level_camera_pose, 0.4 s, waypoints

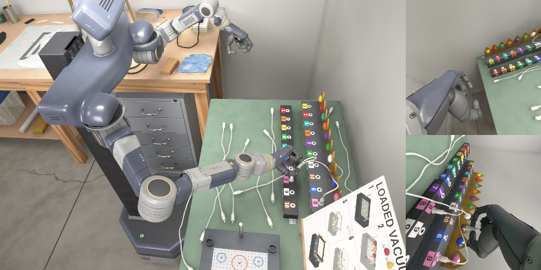R 244 888 604, 82 51 -27, 37 -11 92, 1, tips 17 34 107, 24 55 108, 7 45 63, -10 43 56, -22 42 51. L 77 773 1143, 1 97 -26, -100 0 -3, 17, tips 17 -24 106, 17 -69 108, 6 -44 74, -10 -40 66, -21 -39 60. Base. Camera 1032, -8 74 66, 99 11 0
R561722401582551473537489592001t500500500i500500500m500500500r500500500l500500500 L519693536501597474400500497017t500500500i500500500m500500500r500500500l500500500 B500500500

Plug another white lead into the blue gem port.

R576730392586543472534493594000t502511494i497490494m500499500r501499500l501499501 L519693536501597475400500498017t499500500 B499500500
